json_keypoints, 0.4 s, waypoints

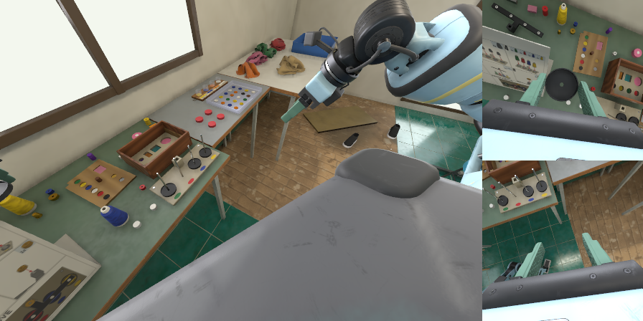R 411 -352 1121, 45 19 -87, 41 -91 2, 67. L 502 290 1114, 41 30 -86, 59 -81 0, 57. Base. Head -30 50. Camera 150 -38 1367, 56 -32 -77, -50 -87 0
{"right": {"points": [356.8, -374.2, 1225.5, 393.4, -311.9, 1120.2, 429.3, -391.6, 1121.9]}, "left": {"points": [453.4, 254.6, 1217.8, 525.2, 258.9, 1114.3, 479.6, 321.0, 1114.0]}, "base": [0.0, 0.0, 0.000], "head": [-0.525, 0.873]}

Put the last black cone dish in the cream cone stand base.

{"right": {"points": [356.8, -374.5, 1225.5, 393.4, -312.1, 1120.3, 429.3, -391.9, 1121.8]}, "left": {"points": [496.3, 112.5, 1217.5, 565.0, 117.3, 1113.6, 528.3, 173.6, 1113.7]}, "base": [0.0, 0.1, 0.000]}
